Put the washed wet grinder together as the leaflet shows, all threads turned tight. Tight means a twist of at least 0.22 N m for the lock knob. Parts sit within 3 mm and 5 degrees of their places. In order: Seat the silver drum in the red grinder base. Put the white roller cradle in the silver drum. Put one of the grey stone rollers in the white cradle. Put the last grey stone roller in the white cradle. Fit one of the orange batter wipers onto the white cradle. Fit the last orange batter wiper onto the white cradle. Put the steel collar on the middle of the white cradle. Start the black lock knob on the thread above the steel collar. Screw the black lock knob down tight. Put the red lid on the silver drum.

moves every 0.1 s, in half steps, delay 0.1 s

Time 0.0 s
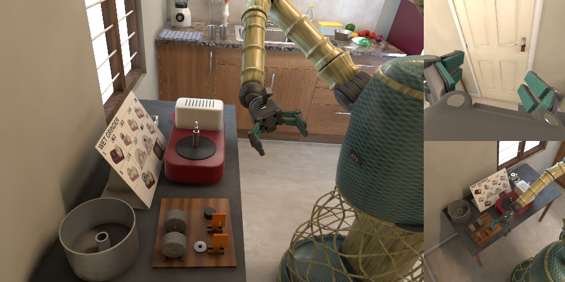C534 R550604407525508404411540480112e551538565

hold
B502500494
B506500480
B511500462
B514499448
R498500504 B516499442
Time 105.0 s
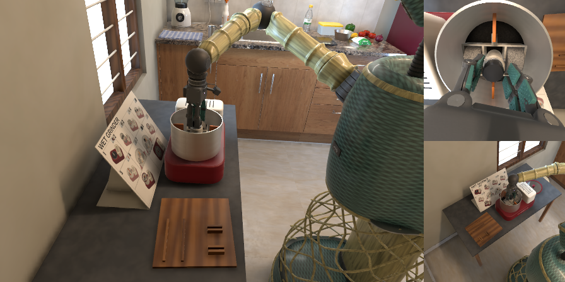C534 R491642495500600502470502405050e557564593

R502500499499472498500
R500498497500526500500e499500498
R499500496501570502500
R500500497501596502500
R500500497501604502496
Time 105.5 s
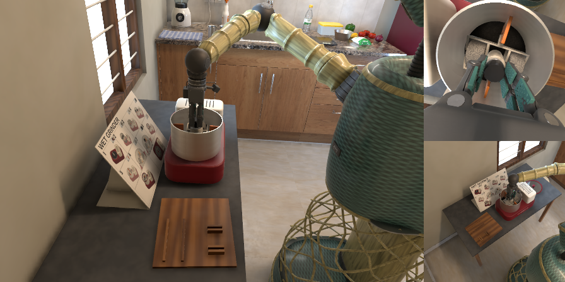C534 R491642496500600502488502401039e557565593

R501500494501604502500
R501500494501604502500
R501500494501604502500e501482492
R501500494501606502500
R499500493501604502500
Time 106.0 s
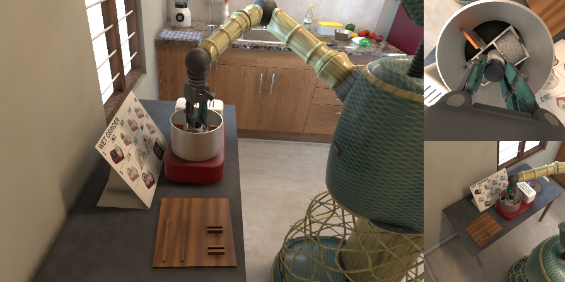C534 R491642496501600503411502454039e558559591

R499500493500604503500
R499500493500604503500
R501500494500604503500
R499500493500606503500
R499500493500608503500
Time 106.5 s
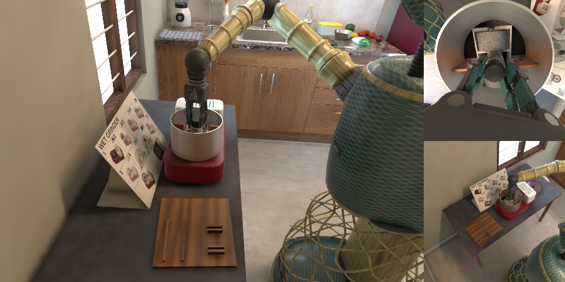C534 R491642496501600503408500539039e559551588

R498500494501610502500
R498500494501610502500
R499500493501608502500
R499500493500608503500
R499500493500610503500
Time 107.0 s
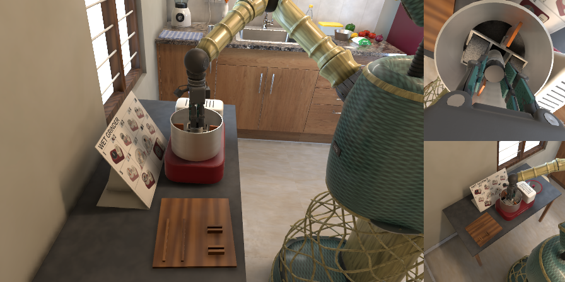C534 R491642496502600502494499600039e561542582

R499500493501610502500
R499500493501610502500e508458465
R499500493501612502500
R499500493501614502500
R499500493501616502500
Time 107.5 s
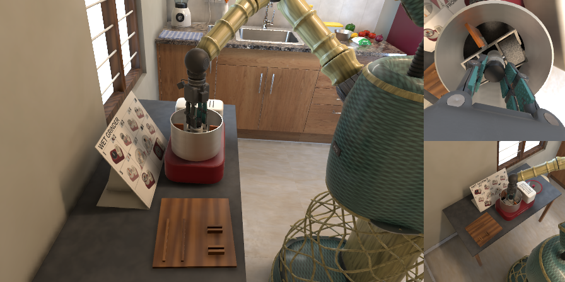C534 R491642496501600501582499557039e563531574

R499500493501608502500
R499500493501566502500
R499500493501524502500
hold
hold
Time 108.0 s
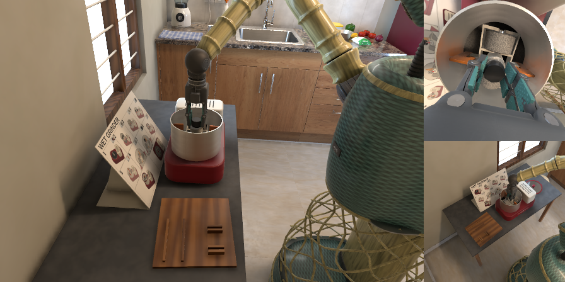C534 R491642496501600501599499489039e566521564

R500500497500500500500
hold
hold
hold
R499500498500500500500
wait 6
R500500500
hold
R500500497500494500511
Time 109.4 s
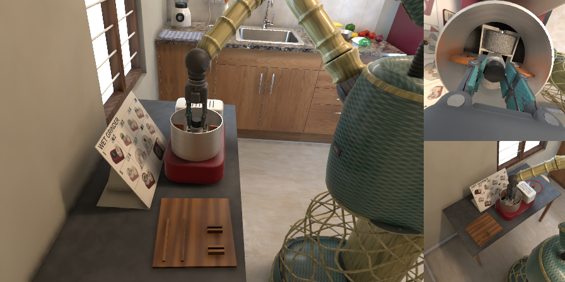C534 R491642496501600501599499489039e566521564

R499500496500480500500
R498500494500454500500
R499500496500418500500
R502500499499396498500
R501500502499392498500
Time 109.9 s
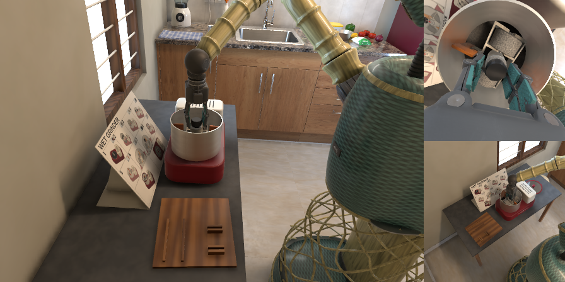C534 R490642495500600502597499526050e564526569

R500500500499394498500
R500500497499394498500
R500500500499394498500
R500500500499394498500
R500500500499394498500
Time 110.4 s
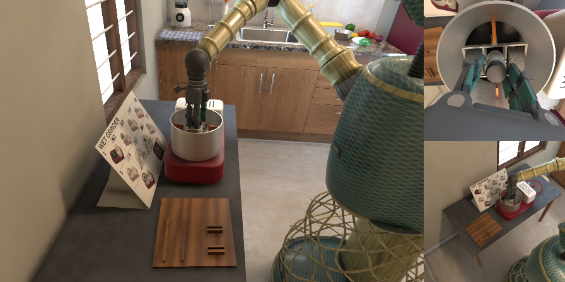C534 R491642495501600501528498596050e561539580

R500500500500394500500
R502500499500396500500
R502500499499394498500
R500500500499396498500
R500500500499398498500
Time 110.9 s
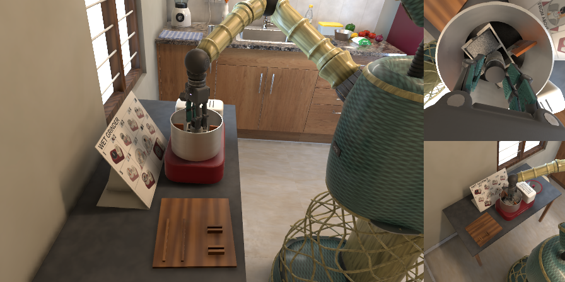C534 R491642495501600502434499575050e559549586

R499500498499400498500
R500500497500398500500
R502500499500398500500
R500498500500398497500
R500500500500400497500e494530512
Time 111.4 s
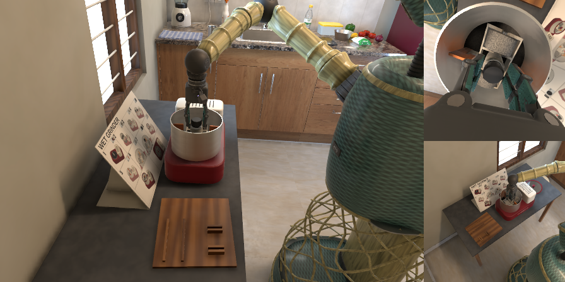C534 R491642495500600502401501487050e558556590

R499500498499400498500
R500500500500398500500
R500498500500398500500
R502500499499398498500
R502500499499398498500
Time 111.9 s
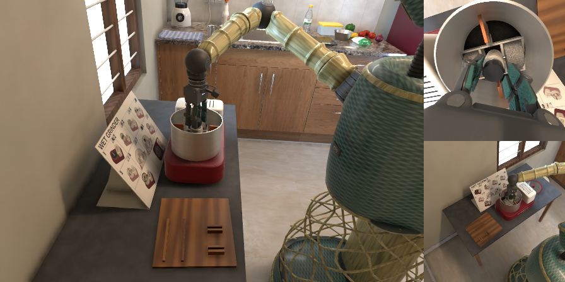C534 R490642495500600502455502411050e557563592

R502502499500400500486
R499500498500434500500
R500498500500482500500
R502500496500534500500
R502500496500576500500e499490496
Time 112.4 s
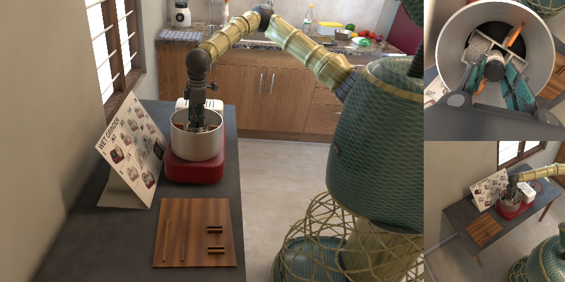C534 R490642495500600502520502402040e557566594

R502500496500598500495
R502500496501604502500
R501500494501604502500
R501500494500604500500
R501500494500604500500
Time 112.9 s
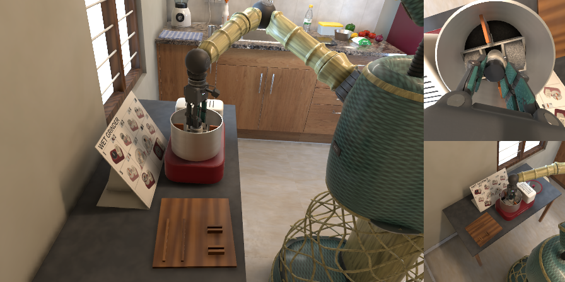C534 R491642496500600502439502421039e557562592

R501500494501604502500
R501500494501604502500e501480489
R499500493501604502500
R499500493500604503500
R499500493500604503500
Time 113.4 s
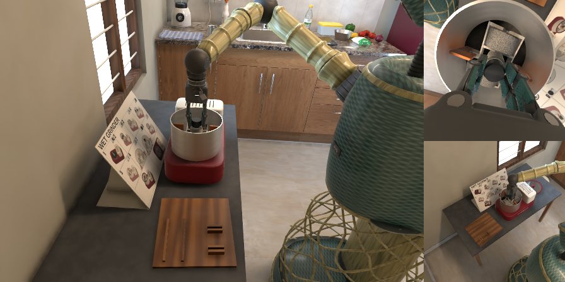C534 R491642496501600503400501506039e558555589

R499500493500604503500
R499500493500604503500
R499500493501604502500
R499500493501608502500
R499500493501610502500
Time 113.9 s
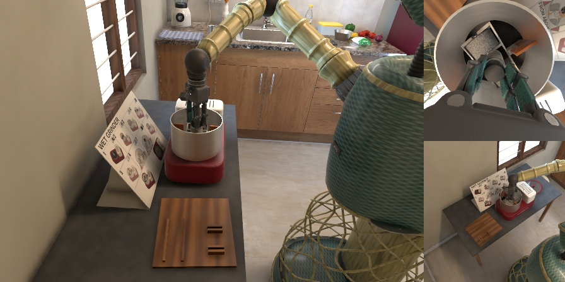C534 R491642496502600502449500586039e560547585

R499500493501608502500
R499500493501608502500e507464474
R499500493501610502500
R499500493501608502500
R499500493501608502500
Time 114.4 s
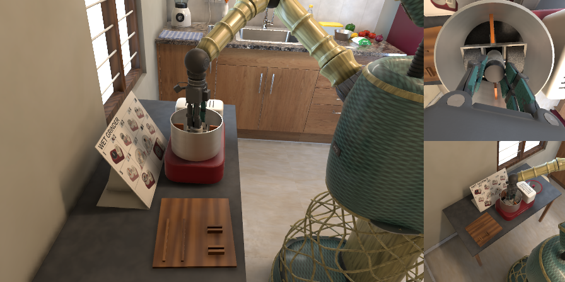C534 R491643496501600501547499588039e562538579

R499500493501610502500
R499500493501612502500
R499500493501606502500
R499500493501566502500
R499500493501524502500
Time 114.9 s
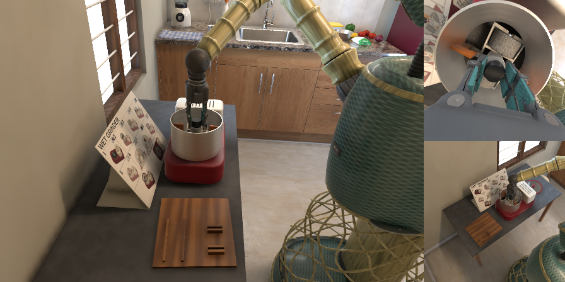C534 R491643496501600501600499508039e565525568

hold
R499500493500502500500
hold
R500500497500500500500
hold
hold
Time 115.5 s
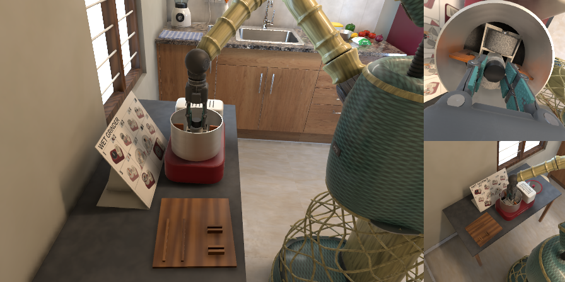C534 R491643496501600501600499497039e565523566

hold
R500500500
hold
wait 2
R500500497500498500511
R499500496500484500500
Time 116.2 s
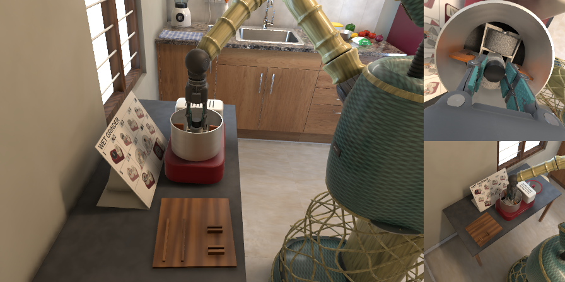C534 R491643496501600501600499498039e565523566

R498500494500464500500
R499500496500432500500
R502500499499404498500
R501500502499394498500
R498500501500392500500
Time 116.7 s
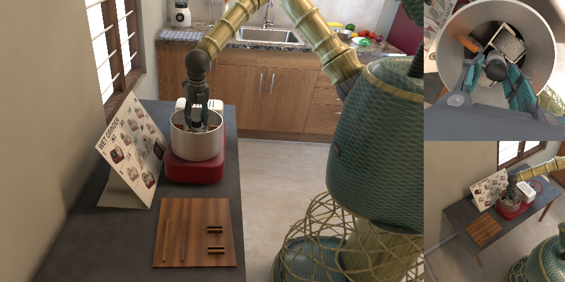C534 R491643495501600501589499545050e563530572

R499500498500394500500
R500498497499394498500
R502500499499394498500
R501502502499392498500
R500500500499394498500
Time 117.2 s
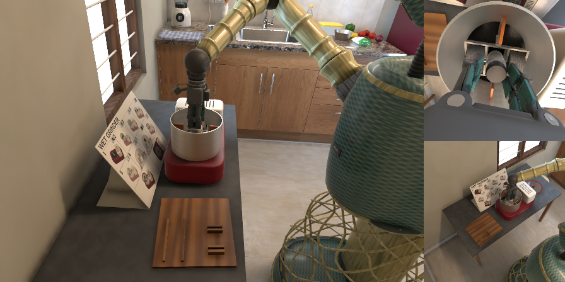C534 R490642495501600501518498598050e561542582

R500498500500394500500
R502500499500394500500
R502500499499396498500
R500500500499396498500
R499500498500398500500
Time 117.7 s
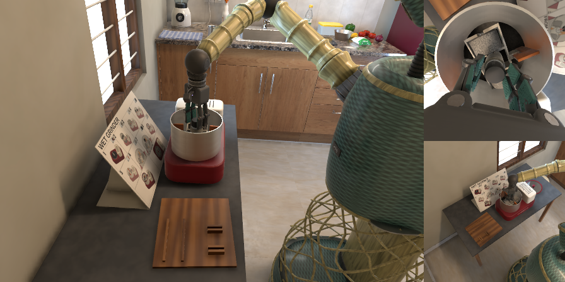C534 R491643495501600502420500560050e559551587

R502500499500398500500
R500500500500398497500e493532513
R500500500500398497500
R499500498499400498500
R502500499500398500500
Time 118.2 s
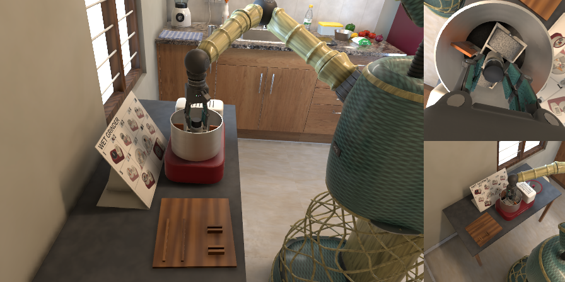C534 R490643495501600502406502467050e557559590

R502500499500398500500
R500500500499398498500
R500500500499398498500
R500498500500398500500
R500500497500398500500
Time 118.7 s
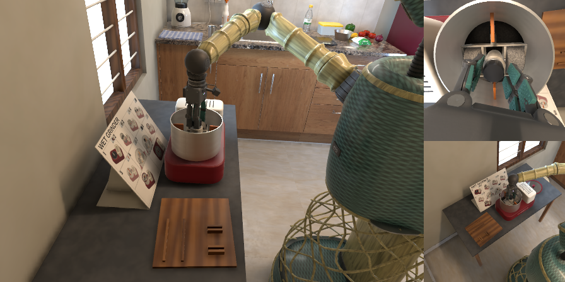C534 R490643495500600502474502403050e557564593

R500500497500418500486e497520505
hold
R500500500500514500500
R502500496500562500500
R502500496500594500500
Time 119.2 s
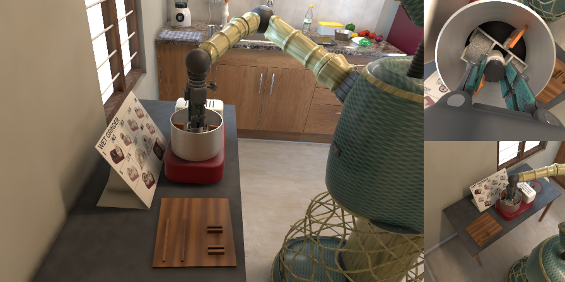C534 R490643495500600502528502404040e556567594

R502500496500604500495
R502500496501604502500
R501500494501604502500e501482492
R501500494501604502500
R501500494500604500500
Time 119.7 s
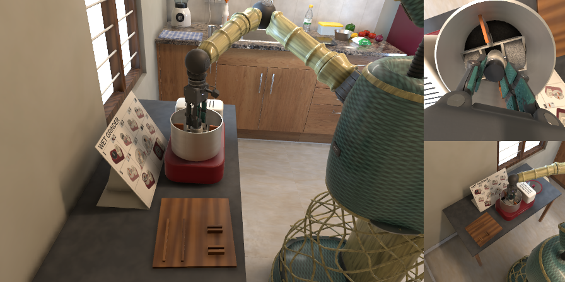C534 R490643496500600502437502422040e557562592

R501500494500604500500
R499500493501604502500
R499500493501606502500
R499500493500606503500
R499500493500604503500
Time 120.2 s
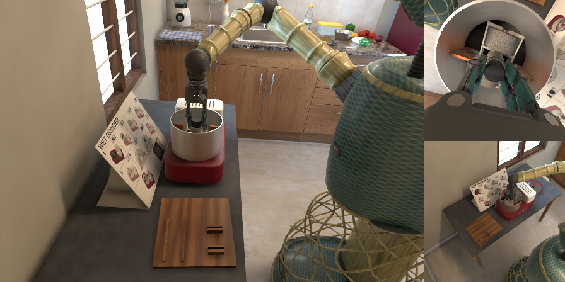C534 R491643496501600502400501508039e558555589

R499500493500604503500e503476488
R499500493501606502500
R498500494501606502500
R498500494502608503500
R498500494502610503500
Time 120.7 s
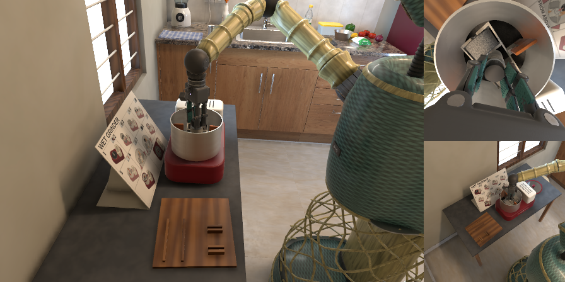C534 R491643496502600501451500587039e560548586

R498500494501610502500
R498500494501608502500
R498500494501610502500
R499500493503610500500
R499500493503610500500
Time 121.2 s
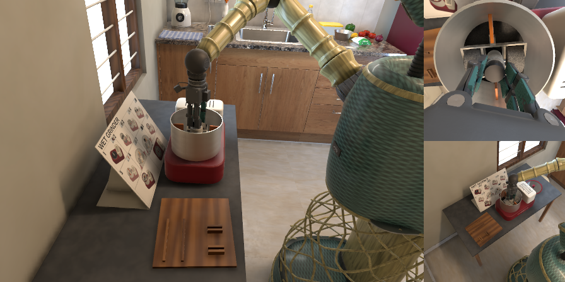C534 R491643496501600500539499592039e562538579

R499500493501612502500e507454457
R499500493501612502500
R499500493501586502500
R499500493501540502500
hold
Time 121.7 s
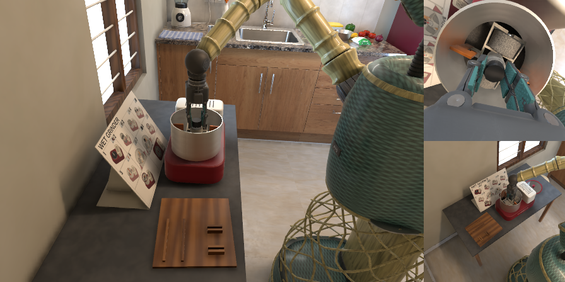C534 R491643496501600501599499510039e564526569

hold
R499500498500500500500
hold
hold
R500500497
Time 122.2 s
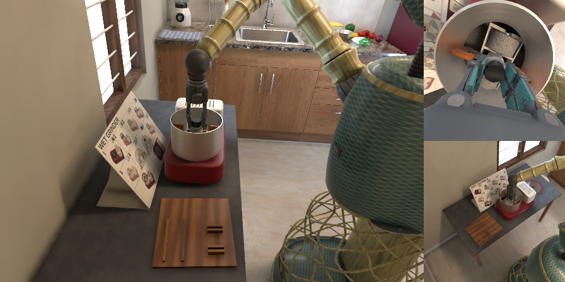C534 R491643496501600502600499507039e564525568

R500500500500500500500
hold
hold
hold
R499500496498488501511
R499500493498466501500
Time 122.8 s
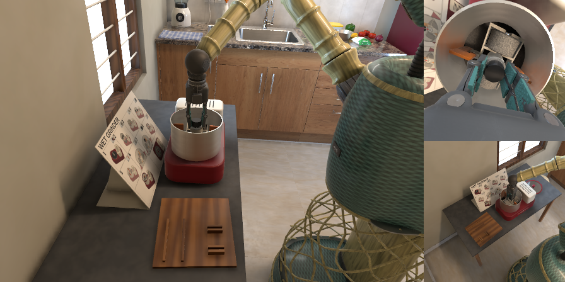C534 R491643496501600502600499509039e564525568

R499500496500432500500
R499500498500404497500
R500500500499394498500
R500500500499394498500
R502500499500396500500
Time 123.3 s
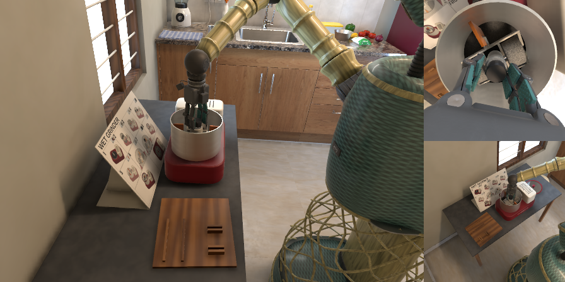C534 R490643495501600501565499576050e562534576

R502500499500396500500
R500500500499394498500
R500500500499396498500
R500500500499396498500
R502500499499394498500
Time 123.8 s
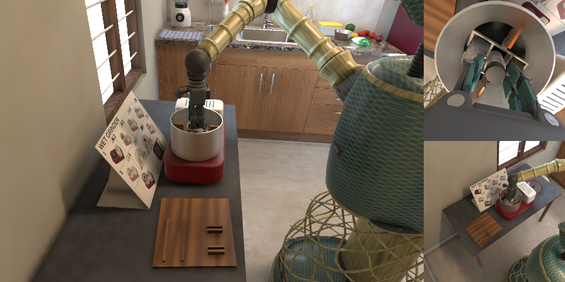C534 R490643495501600501471499596050e560545584

R500500500500396500500
R500500500500396500500
R500500500500394500500
R500500497499394498500
R502500499500394497500e493532513
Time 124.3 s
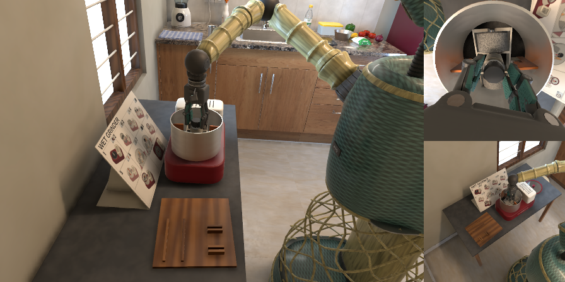C534 R491643495501600502404500527050e558553588

R500500500502394499500
R500500500500396500500
R500500497499398498500
R500498500499400498500
R500500500499400498500
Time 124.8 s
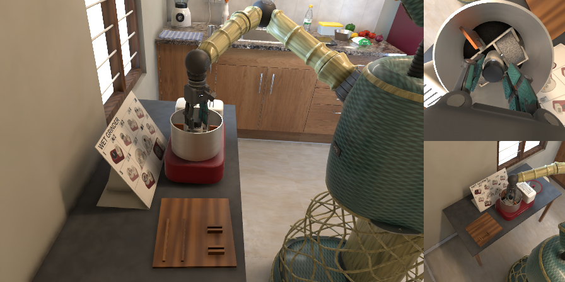C534 R491643495501600502425502434050e557561591

R500500500500400500500
R502500499500400500500
R502500499502400499500e495524507
R500500500502400499500
R499500498499400498500
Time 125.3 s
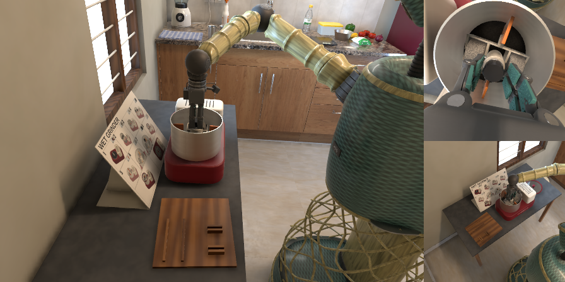C534 R491643495500600502501502400050e556566593

R500500497499424498484
hold
hold
hold
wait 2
R502500499500544500500
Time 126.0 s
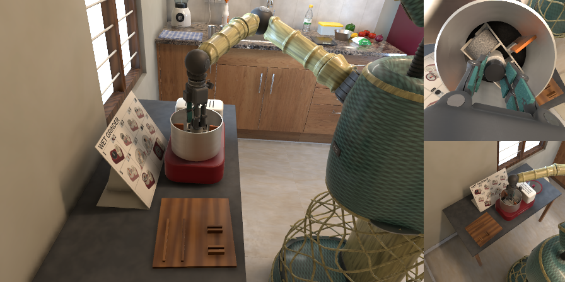C534 R490643495500600502551502414039e556569594

R502500499500588500500
R502500496500602503500
R502500496500602503500e503482495
R502500496501602502500
R502500496500604500500
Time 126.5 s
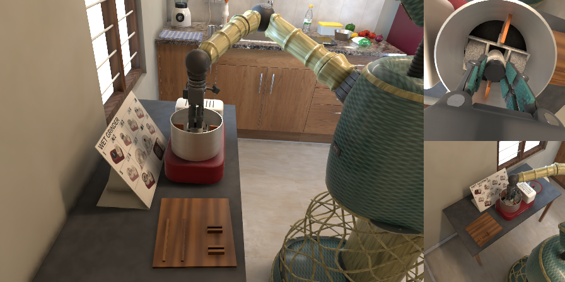C534 R490643496500600502484502401039e557565593

R502500493500604500500
R502500493501604502500e501482492
R502500493501602502500
R501500492498602501500
R499500493498602501500
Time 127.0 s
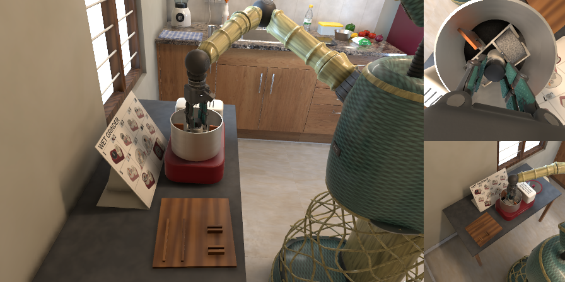C534 R491643496501600503410502457039e557560591

R499500493500602503500
R499500493500604503500
R499500493500604503500
R498500491500606503500
R498500491501608502500e503472485
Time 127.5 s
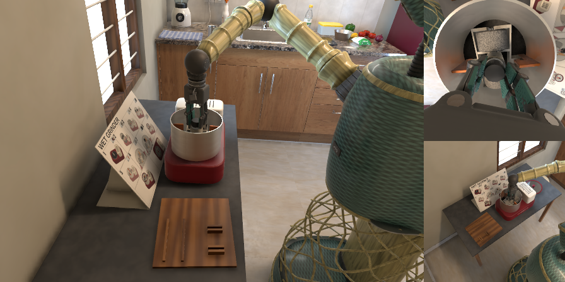C534 R491643496501600502413500550039e559553588

R497500492501608502500
R497500492502608503500
R498500494502606503500
R498500494502606503500
R498500494501606502500
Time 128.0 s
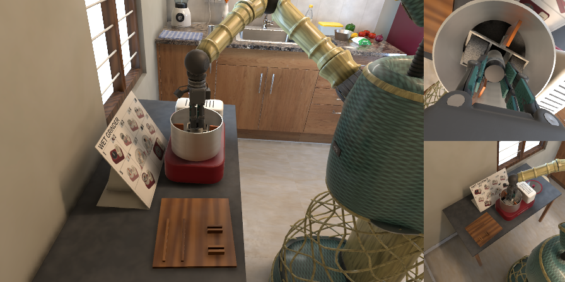C534 R491643496502600501497499600039e560544584

R498500494501608502500
R498500494501608502500
R498500494501608502500
R498500494501610502500e508454458
R498500494501612502500
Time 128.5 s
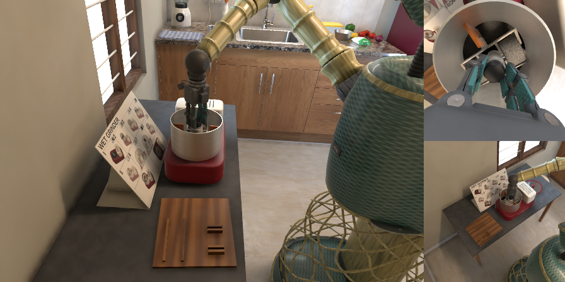C534 R491643496501600501583499556039e563533575

R499500493501616502500
R500500497500480500500
hold
hold
hold
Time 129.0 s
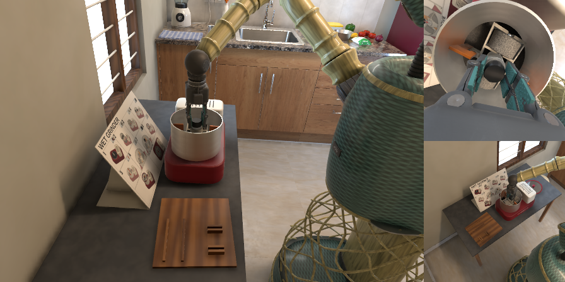C534 R491643496501600501598499522039e564528572

hold
R500498497500500500500
hold
hold
hold
R502500499
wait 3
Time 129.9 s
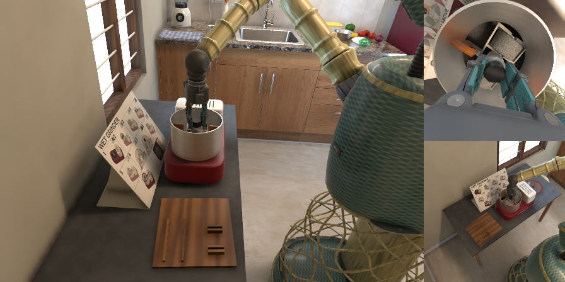C534 R491643496501600501596499527039e564529572

R502500499500500500512
hold
hold
hold
hold
R499484498
